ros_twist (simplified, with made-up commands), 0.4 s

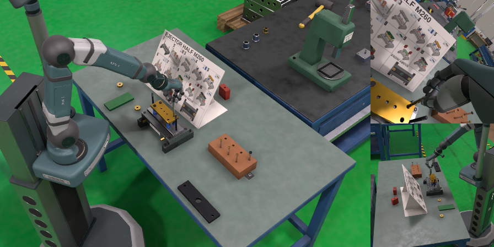R 347 366 226, 0 1 -100, 65 76 1, 5, tips 16 37 125, 24 57 125, 6 57 126. Base. Camera 809 -815 1411, -23 65 -72, 95 32 -1

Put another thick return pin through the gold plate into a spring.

twist: {linear: {x: 0.001, y: -0.002, z: -0.028}, angular: {x: 0.03, y: -0.01, z: 0.00}}
gripper: {position: 0.000}
thumb: {thumb_x: 0.000, thumb_y: 0.000, thumb_z: 0.000}
index: {index_x: 0.000, index_y: 0.000, index_z: 0.000}
middle: {middle_x: 0.000, middle_y: 0.000, middle_z: 0.000}
cmd_vel: {linear: {x: 0.000, y: 0.000}, angular: {z: 0.000}}
